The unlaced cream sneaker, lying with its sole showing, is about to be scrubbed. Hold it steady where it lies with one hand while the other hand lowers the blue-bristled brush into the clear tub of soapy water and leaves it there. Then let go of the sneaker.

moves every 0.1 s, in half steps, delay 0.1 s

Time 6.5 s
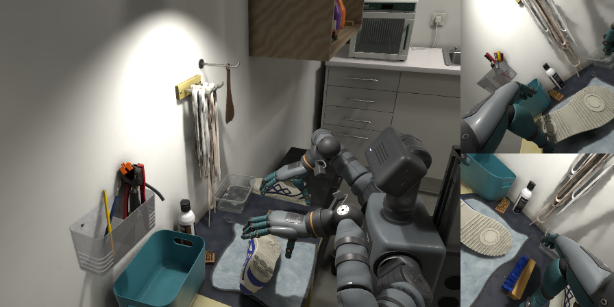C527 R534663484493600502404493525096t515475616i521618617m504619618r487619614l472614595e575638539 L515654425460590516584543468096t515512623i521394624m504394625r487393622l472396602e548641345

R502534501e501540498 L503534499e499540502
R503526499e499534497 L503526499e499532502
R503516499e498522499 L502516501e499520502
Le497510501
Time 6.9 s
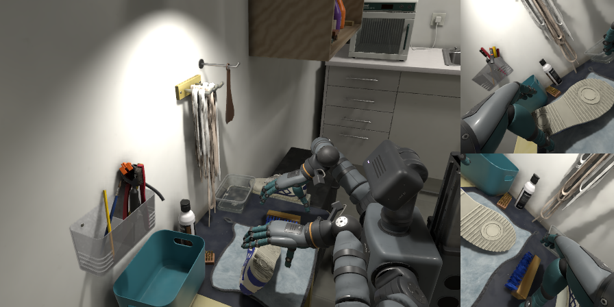C527 R534668484493600502404493526096t515475616i521618617m504619618r487619614l472614595e575644538 L515659425460590516584543468096t515512623i521394624m504394625r487393622l472396602e549647345

R502502501
hold
hold
R500518500e507502505 L496518500t500499500i500501500m500502500r500502500l500501501
R500534500e513502509 L489536502t500496501i500505501m500505500r500505500l500503502
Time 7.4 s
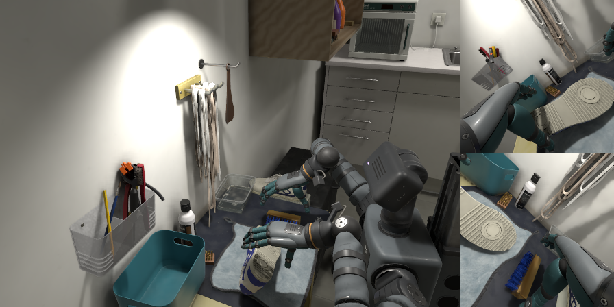C527 R534669484493600502404493525096t515475616i521618617m504619618r487619614l472614595e575646539 L515660425460590516584544468096t515512623i521394624m504394625r487393622l472396602e548648345

R500540500e515502510 L483540504i500505501r500505500
R500542500e513502509 L485538505t500494501i500506501m500505500r500505500
R502540501e508508507 L488532504t500495501i500502500m500501500r500504500l500503502
R502536501 L492524503t500487502i500506501m500502500
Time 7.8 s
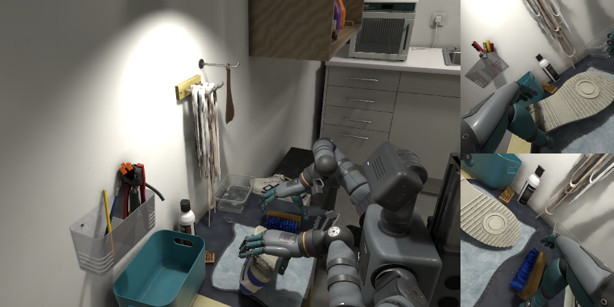C527 R533677484493600502404493525096t515475616i521618617m504619618r487619614l472614595e578646540 L512668426460590516584543468093t515508624i521400625m504399625r488399622l472399604e547651345

R502530501500502500500 L497512503t500498500i500501500
R503520499 Lt500492501i500504501m500503500
R503510499 Lt500505499i500498500m500502500
Lm500501500
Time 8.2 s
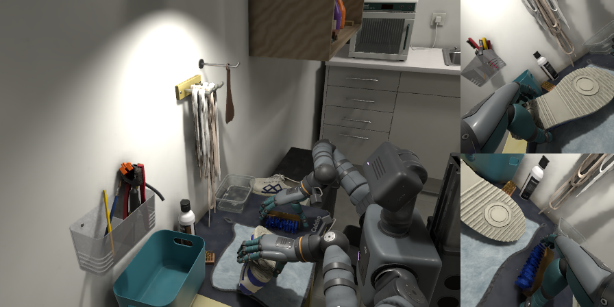C527 R534684484493600502404493526096t515475616i521618617m504619618r487619614l472614595e578648541 L511671427460590516584543468083t515500625i521404626m504401625r488401622l472401605e546653345

Li500498499
hold
Lt500498500i500501500m500503500r500503500
Lt500492500i500506500m500508500r500508500l501505502
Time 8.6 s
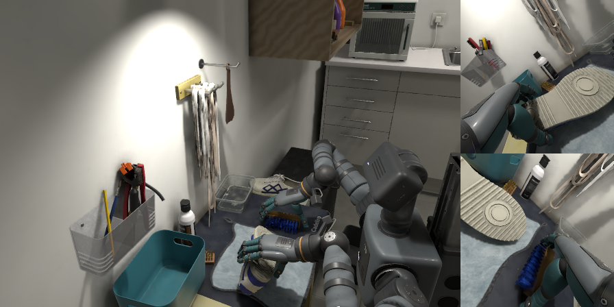C527 R534684484493600502404493526096t515475616i521618617m504619618r487619614l472614595e577648541 L511671427460590516584543468086t515504625i521402625m504402625r488402622l472401605e546653345

Lt500489500i500512500m500512500r500512500l501508503
Lt500490500m500512500r500512500
Lt500490500i500511500m500510500r500510500l500508502
Lt500501500i500505500m500499500r500499500l500509501
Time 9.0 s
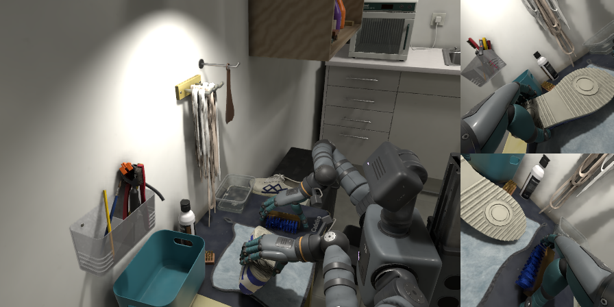C527 R534684484493600502404493526096t515475616i521618617m504619618r487619614l472614595e577648541 L511671427460590516584543468066t515494625i521414625m504413625r487413622l473409608e546653345

Li500505500m500498500r500498500
Lt499496500i500500499m500501500r500501500l500505500
Lt499490500i500502500m500504500r500501500
hold
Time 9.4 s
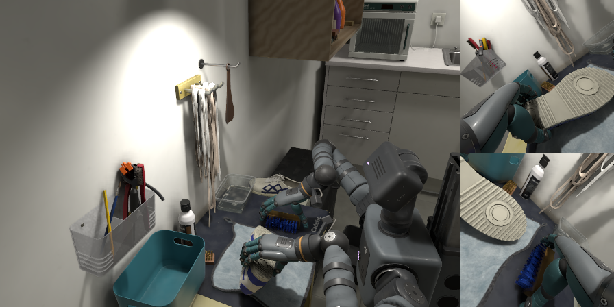C527 R534684484493600502404493526096t515475616i521618617m504619618r487619614l472614595e577648541 L511671427460590516584543468064t515494625i521416625m504414625r487413622l473418609e546653345

Lt501491500i500504501r500501500l500501500
Li500505500m500504500
Lr500502500l500501500
hold
Lm500504499
Rt492499500m500495505r499495504l497496503
Rt488507504m500488504r499486505l499492506
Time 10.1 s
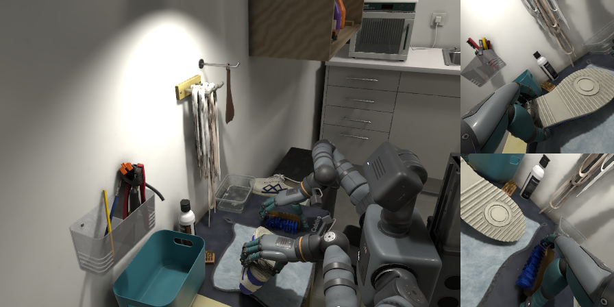C527 R534684484493600502404493526096t515475616i521618617m504619618r487619614l472614595e577648541 L511671427460590516584543468061t515492625i521418626m504415626r487414622l473419609e546653345

Rt489517506m500486503r499486505l500492506
Rt492517505m499486503r499486504l502493505
Rt499526506m500494504r499486503 Lt501491500r500502500l500502500
Rt499535505m500489502r499486503
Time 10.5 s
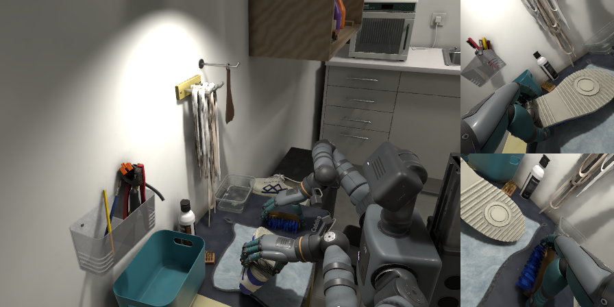C527 R534684484493600502404493526096t503486620i521618617m503609623r485607619l472602603e577648541 L511671427460590516584543468060t515492625i521418625m504416625r487414622l473419609e546653345

R502502501t498534505
Rt497532504m501488501
Rm502487502r501485502l500499501
Rr501486502l501496502
Rt499529504
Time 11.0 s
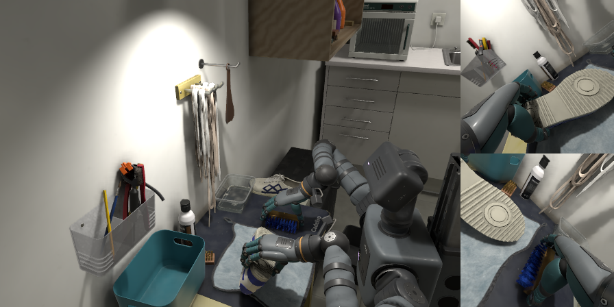C527 R534684484493600502404493526096t503491622i521618617m503611622r484609619l472602603e577648541 L511671427460590516584543468060t515492625i521418625m504416625r487415622l473420609e546653345

hold
hold
R499476502
R496448505
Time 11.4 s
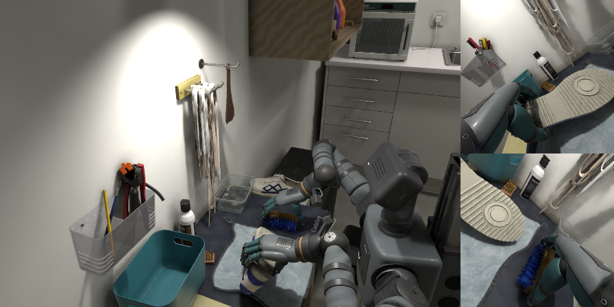C527 R534683484494600502404494526096t503491622i521618617m503613622r484610618l473597606e578647541 L511671427460590516584543468060t515492625i521418625m504416625r487415622l473420609e546653345

R492428510499504502500 Lt502491500i499504500m500504500r500501500
R488424515499510504500
R483434517497520507500e513464488
R481452521496530511500e521456484
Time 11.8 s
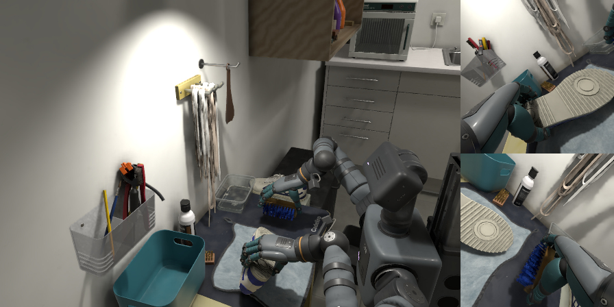C527 R531668486492600501405492532096t503492622i521618617m503613622r484611618l473597606e579641538 L511671427460590516584543468060t515492625i521419626m504416626r487415622l473420609e546653345

R478464524498536512500e522458487
R475472527498536512500e519462484
R471476530496536511500e517466483
R471480532496536511500e508476484
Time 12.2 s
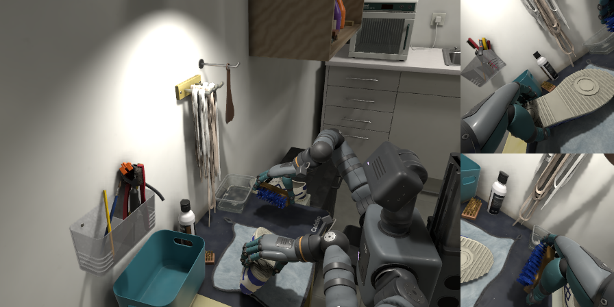C527 R525661492484599502418486555096t503492622i521618617m503613622r484611618l473597606e584633535 L511671427460590516584543468059t515492625i521419626m504416626r487415622l473420609e546653345

R470484533498536512500e495486485
R468488533498534512500e495484485
R468490533496534511500e496480481
R468492533496536511500e489486483
